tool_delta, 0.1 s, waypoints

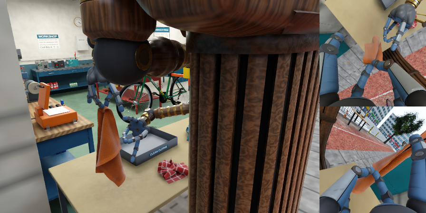R -175 488 1001, -35 17 -92, -94 0 35, 0, tips 0 -7 177, 131 0 169, 0 9 179, -131 0 169. L -262 273 946, 0 100 1, 62 0 78, 0, tips 0 8 178, 116 0 177, 1 -9 178, -116 0 177. Base. Camera 789, -1 29 96, 100 3 0

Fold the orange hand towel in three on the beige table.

R501500501500500500501t500501499i499500501m500495497r500500500 L500500500501500500500t500471478i500500500m499540467r500500500 B500500500
